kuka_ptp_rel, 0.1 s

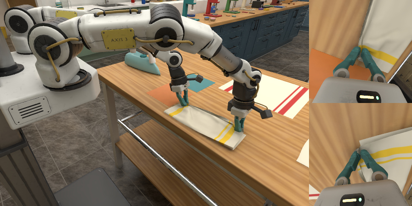R joints 43 76 17 52 -28 51 -116, 505 -513 894, 1 -12 -99, -100 -7 0, 2. L joints -36 85 22 38 -12 43 -35, 479 -276 895, 7 -34 -94, -98 -21 0, 2. Torso joints 760. Camera -76 -713 1344, 55 63 -54, 75 -66 0

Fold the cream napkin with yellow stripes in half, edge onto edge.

R: PTP_REL {A1 -0.57, A2 -0.05, A3 -0.58, A4 0.00, A5 -0.34, A6 -0.46, A7 1.24}
R: GRIP(2.8)
L: PTP_REL {A1 0.73, A2 0.12, A3 0.64, A4 0.21, A5 0.29, A6 -1.35, A7 -1.15}
L: GRIP(0.0)
